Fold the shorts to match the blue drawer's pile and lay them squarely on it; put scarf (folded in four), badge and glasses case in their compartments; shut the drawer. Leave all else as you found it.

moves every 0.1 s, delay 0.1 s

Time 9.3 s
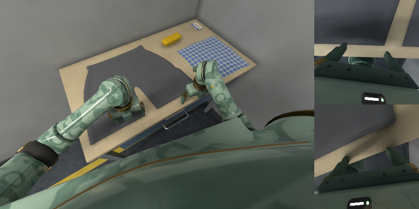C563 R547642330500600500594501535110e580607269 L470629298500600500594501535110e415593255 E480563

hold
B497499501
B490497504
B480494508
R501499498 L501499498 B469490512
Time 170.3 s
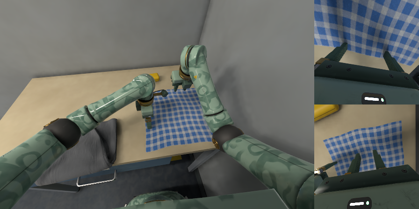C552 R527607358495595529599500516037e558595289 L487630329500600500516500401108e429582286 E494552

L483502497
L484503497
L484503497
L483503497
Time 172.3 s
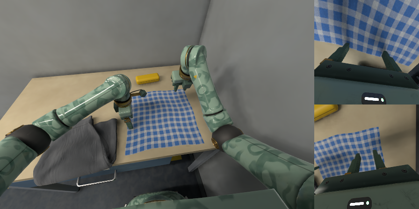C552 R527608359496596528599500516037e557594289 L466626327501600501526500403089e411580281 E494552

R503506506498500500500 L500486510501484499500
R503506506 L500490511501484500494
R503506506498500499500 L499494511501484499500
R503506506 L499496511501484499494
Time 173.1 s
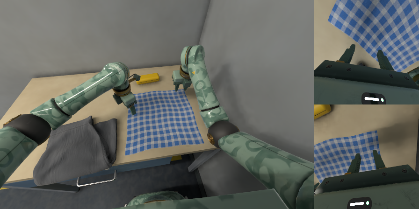C552 R529613364496598522599500516037e553592291 L465621337502600504568502426066e413574285 E494552

R503505506499500499500 L499497512501484499500
R503506506498500499497 L500496512501484499494e506499503
R503506506498500500500 L499496512501484499500
R503505506498500500500 L499497511501484499494
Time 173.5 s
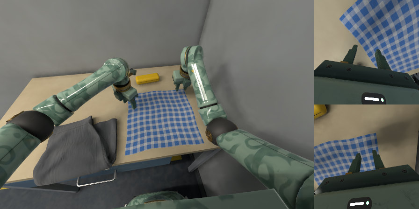C552 R531616367497598519599500516034e552590293 L465619342501600505583502445054e415573287 E494552

R503505506498500500500 L499497511501484499500
R503506506498500500500 L499497511501484500494
R503506507498500499500 L499497512501484500500
R503506506 L499498513501485499497
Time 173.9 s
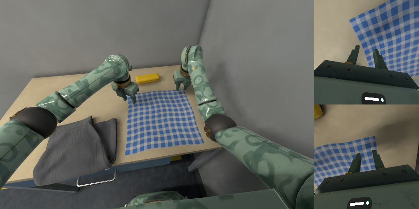C552 R532619370497599516599500516034e550587295 L465618348500600507594502466042e418571289 E494552

R503505505499500500500 L498501514501485499500
R503505506498500500500 L497503516502484499500
R503505507498500500500 L498506518502484499500
R503506506498501500500 L497509519501484499496
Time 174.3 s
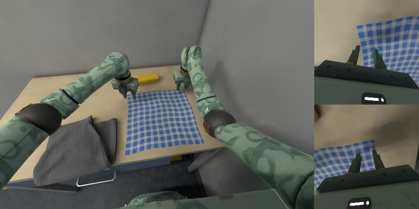C552 R533621373498599513599500516034e549584297 L464620355500600509599501489039e422570291 E494552

R503506506498500500500 L497510519501484500500
R502505506 L497510518501485500500
R502504505499500499500 L497508515501487499500
R501503503 L498506512501490499500
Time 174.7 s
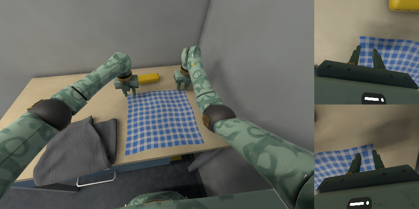C552 R534624376498599510599500516034e548580300 L462624363499600509599500512035e429568293 E494552

L499503507501495500500
hold
hold
R500500499
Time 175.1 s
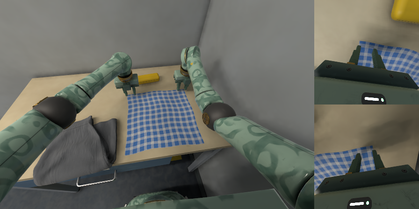C552 R534624376499599510599500516034e548579300 L462625365498599510599500516035e431567294 E494552

hold
hold
R500501500 L501501500
R500503500 L501503500
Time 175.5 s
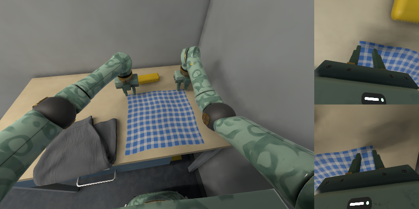C552 R534625376499599510599500516034e548580300 L462625365498599510599500516035e431567294 E494552

R499506501499500501500 L502506501
R498507501 L502507501
R499505501 L502507501
R500504500 L502505501
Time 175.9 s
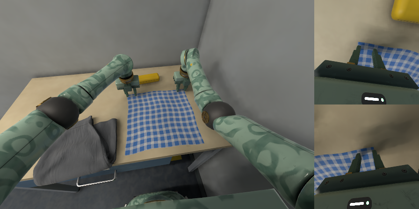C552 R534627377498600509599501516034e547578300 L463628365498599510599500516035e434568294 E494552

hold
hold
hold
R500500500 L500500499
R500501500 L500502499
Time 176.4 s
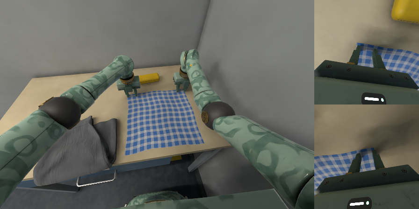C552 R534628377498600509599501516034e547579300 L463629365498599510599500516035e434568294 E494552

R500502500 L500503500
R500503500 L500503500
R500504500
L500503500
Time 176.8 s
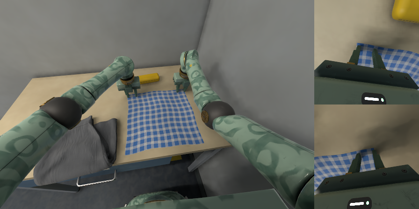C552 R534629378498600510599500516034e547578301 L463629366498599510599500516035e435568295 E494552

hold
L500503500500500500497
R500503500 L500503500500500500496
hold
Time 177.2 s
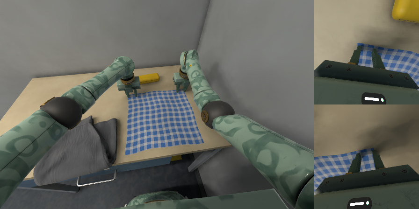C552 R534629377498600509599500516034e547578301 L463629366498599510599501516031e435568295 E494552

L500503500500500499503
hold
hold
hold
R499503500500500500496 L500503500500500500495
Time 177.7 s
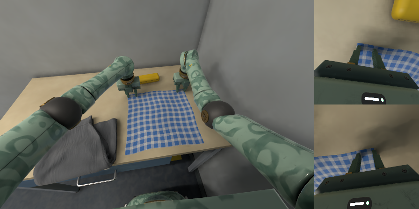C552 R534629377498600509599500516034e547578301 L463629366498599510599500516034e435568295 E494552

R498503499
R498503499500500500496 L502503500500500499496
R497504499
R497504499500500500496 L503503500500500500496
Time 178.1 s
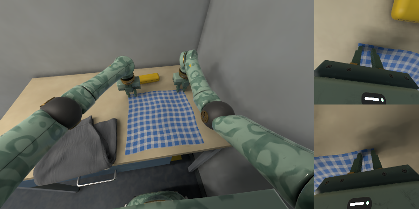C552 R533629377499600510599500516026e546578301 L464629366498599511599500515026e435568295 E494552

R497503499 L503503500
R498503499500500501496 L503503500500500499496
R497503499 L503503500
R497504499499500500496 L503503500500499500496
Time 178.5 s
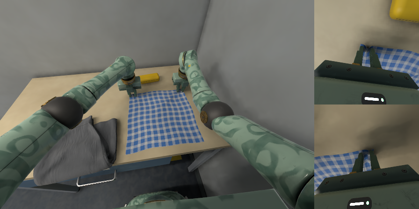C552 R532629377498599510599500516019e546579301 L465629366498599511599500515019e436568295 E494552

R497504499 L503502500
R497503499500500500496 L503503500500500499497
R497503498 L503503500
R497504498500500501494 L503503500500500500494
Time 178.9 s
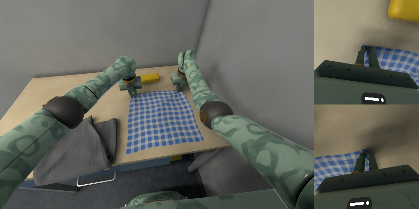C552 R531629377499599510599500516012e545578301 L465629366498599511599500516013e437567295 E494552

R496504499499500501494 L504503500500500500494
R497504499 L503503500500500500495
R498503499500500500495
hold
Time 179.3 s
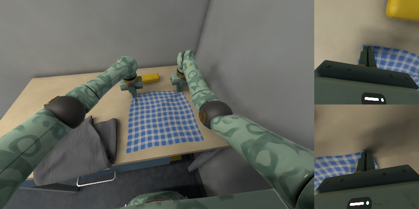C552 R530629377498600510599500516000e545578301 L467629366498599511599500516002e438567295 E494552

R499504499
hold
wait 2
R500501498 L500499499
R501497496501500501500 L500495498501499500500
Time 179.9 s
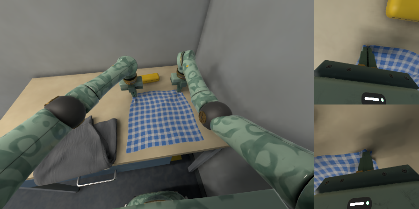C552 R530629377498599510599500516000e545579300 L467629366498599511599500516002e437567295 E494552

R502492494503500501500 L500490496503499500500
R502488492505500500500 L500486492504500500500
R502487490505500500500 L500485491504500501500
R502488490505500501500 L500486491504500501500
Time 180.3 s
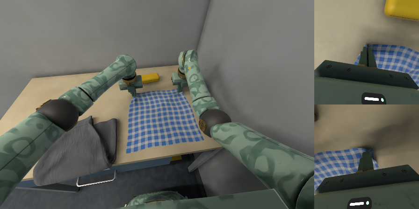C552 R531624374498599516599500516000e546586295 L467624363497599516599500516002e430570293 E494552

R502489490505499501500 L502488490505500501500
R501489490504500501500 L502488490505500500500
R500490492503500501500 L501489492504500500500
R501493494502500500500 L500492494
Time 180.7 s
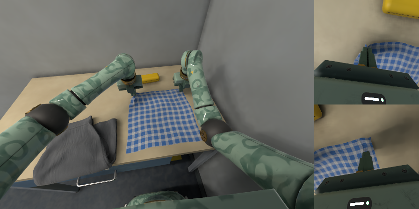C552 R532620370496597523599501516000e548591291 L467619360497597523599499516002e424571291 E494552

R501496496501500500500 L501497496501500501500
hold
hold
R500500500
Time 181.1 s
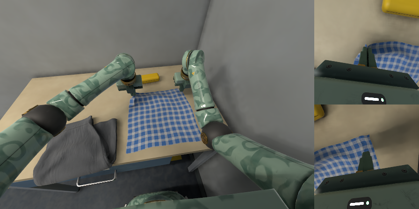C552 R532619369496597523599500516000e548592290 L468619359496597524599500516002e423572290 E494552

L500499500
R500500500500500500510
R498501502499500500500
R496502505497500499526
R493503508495500499500
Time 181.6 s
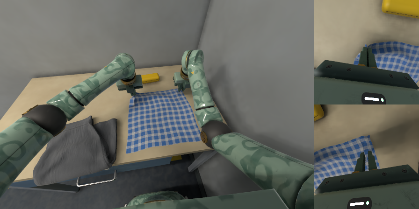C552 R531619370496598521599500516026e547590292 L468618359496597524599500516002e423571291 E494552

R491505509493500499516
R491506509493500499500
R492507508494500499500
R494509507496500499500
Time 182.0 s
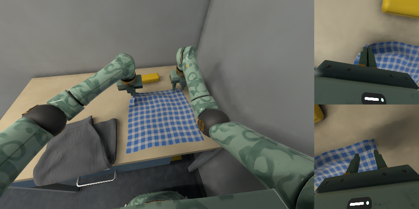C552 R527622374498599511599500516042e543581298 L468618359496597524599500516002e423571291 E494552

R495511507
R497510505
R498508503
hold
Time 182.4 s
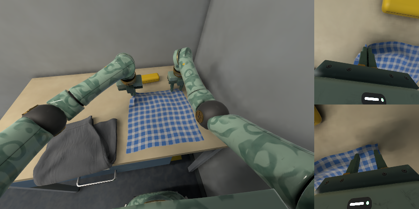C552 R526627376499600510599500516042e541577300 L468618359496597524599500516002e423571290 E494552

hold
R500500500
R500500500
hold
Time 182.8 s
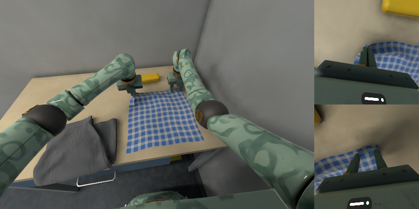C552 R526627377499599510599500516042e541577300 L468618359496597524599500516002e423571290 E494552

hold
R500501499
R500502500
R500503500
R500503500
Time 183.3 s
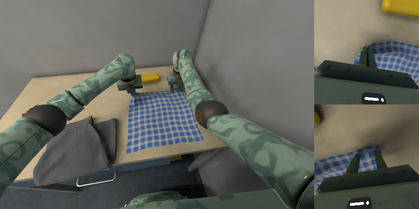C552 R526628377499599510599500516042e541576300 L468618359496597524599500516002e423571291 E494552

R500504499
R500504500
hold
hold
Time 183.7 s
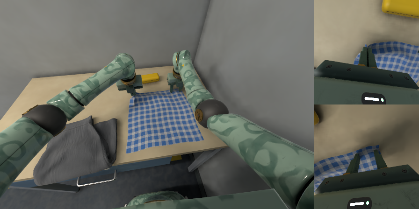C552 R526629377499599510599500516042e541576301 L468618359496597524599500516002e423572291 E494552

hold
R500503499 L500500500
hold
hold
hold
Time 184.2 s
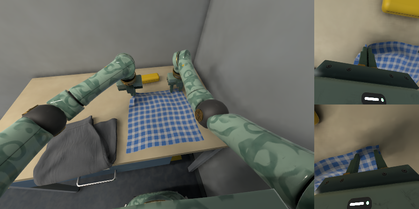C552 R526629377499599510599500516042e541576301 L468618359496597524599500516002e423572291 E494552

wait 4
R500504500500500500496
R499504499
R499503499500500500493
R499503499
R499503499500500500497
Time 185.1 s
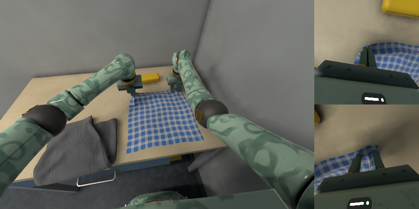C552 R525629377499599510599500516034e541576301 L468618359496597524599500516002e423572291 E494552

R498504499
R498504499500500500497
R498503499
R499503499500500500497
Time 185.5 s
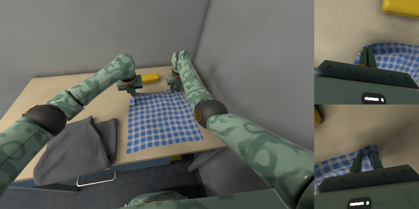C552 R525629377499599510599500516028e540576301 L468618359496597524599500516002e423572291 E494552

R498503499
R499504499500500500496
R499504499
R499503499499501500497
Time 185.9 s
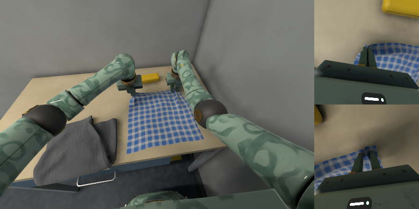C552 R524629377499599511599500517022e540576301 L468618359496597524599500516002e423572291 E494552

R498503499
R499504499500500500496
R498504498
R499503498500500500496
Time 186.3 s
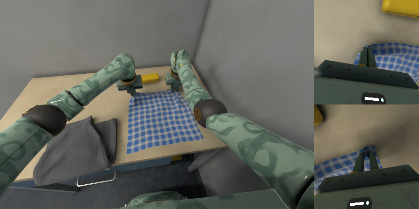C552 R523629377499599510599499516015e540576301 L468618359496597524599500516002e423572291 E494552

R498503498
R498504499500500500494
R497504498500500501494
hold
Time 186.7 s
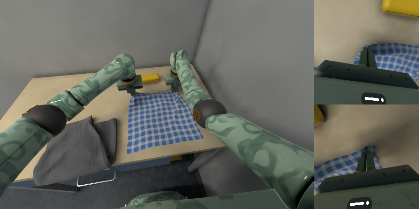C552 R523629377499599511599500516004e539576300 L468618359496597524599500516002e423572291 E494552

R498503499
hold
hold
R499504498
hold
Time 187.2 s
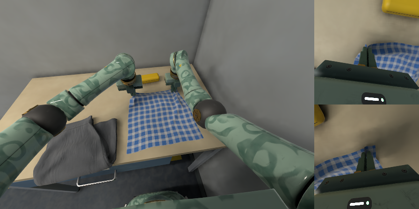C552 R522629377499599511599500516004e539576300 L468618359496597524599500516002e423572291 E494552

hold
R499501498499500500500
R499498498
R500494497501500501495
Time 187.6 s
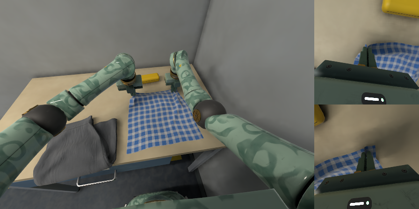C552 R522629376499599510599499516003e539576300 L468618359496597524599500516002e423572291 E494552

R501491495503500501500
R502491493504500501500
R502491493504500500500
R502491492504500500500
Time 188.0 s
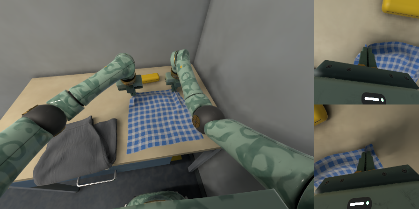C552 R523625374497599515599500516002e539583296 L468618359496597524599500516002e423572291 E494552

R502491492504500501500
R503491492504500501500
R503491492504500501500
R502493493503500500500
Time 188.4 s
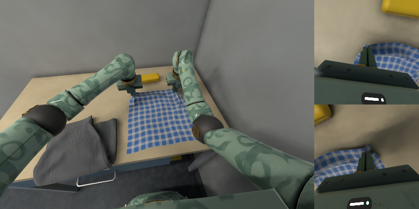C552 R524621371496598521599500516002e540589291 L468618359496597524599500516002e423572291 E494552

R501495495502500500500
R500497497
R500499499501500500500
hold
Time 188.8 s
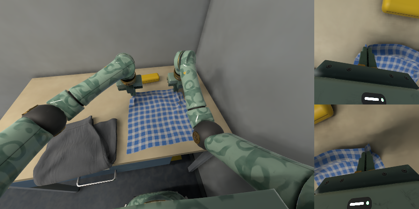C552 R524619369496597523599500516002e540590289 L468618359496597524599500516002e423572290 E494552

hold
hold
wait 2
R501496497501500500500 L500497496501500500500
R502492493502500501500 L501493493503500500500
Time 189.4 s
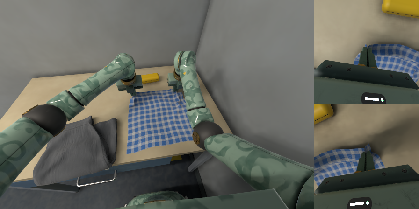C552 R524619369496597524599500516002e540591289 L468618358496597524599500516002e422572290 E494552

R502489489504500501500e507510492 L502490489504500500500
R502487488505500500500 L502489487505500501500
R503487487505500500500 L501488486505500501500
R502487486504500501500 L502488486505500501500
